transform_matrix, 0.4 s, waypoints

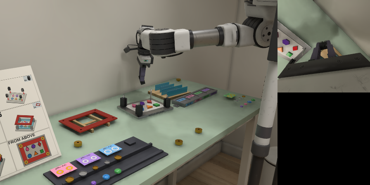R 763 45 94, 12 -2 -99, 78 -62 10, 21. Base. Camera -189 1127 499, 63 -71 -32, -74 -67 3
matrix: 0.619 0.777 0.116 0.763 0.783 -0.621 -0.018 0.045 0.058 0.102 -0.993 0.094; gripper: 0.021
base: 0.000 0.000 0.000

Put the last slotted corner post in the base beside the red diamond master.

matrix: 0.137 0.991 -0.009 0.739 0.991 -0.137 0.003 0.055 0.002 -0.009 -1.000 0.101; gripper: 0.012
